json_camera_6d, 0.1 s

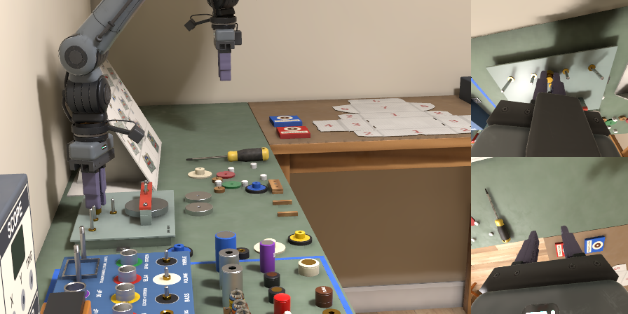R -29 -219 2043, 2 96 27, -9 -27 96, 46. L -268 83 1475, 2 96 27, 26 -27 93, 13. Base. Camera 526, -2 -96 -27
{"right": {"position": [-0.029, -0.219, 2.043], "rotation": [-0.996, 0.042, -0.081, -0.090, -0.272, 0.958], "gripper": 0.046}, "left": {"position": [-0.268, 0.083, 1.475], "rotation": [-0.966, -0.055, 0.254, 0.260, -0.269, 0.928], "gripper": 0.013}, "base": [0.000, 0.000, 0.000]}

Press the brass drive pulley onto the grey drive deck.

{"right": {"position": [-0.029, -0.219, 2.043], "rotation": [-0.996, 0.043, -0.081, -0.090, -0.271, 0.958], "gripper": 0.046}, "left": {"position": [-0.268, 0.083, 1.474], "rotation": [-0.966, -0.054, 0.254, 0.259, -0.267, 0.928], "gripper": 0.028}, "base": [0.000, 0.000, 0.000]}
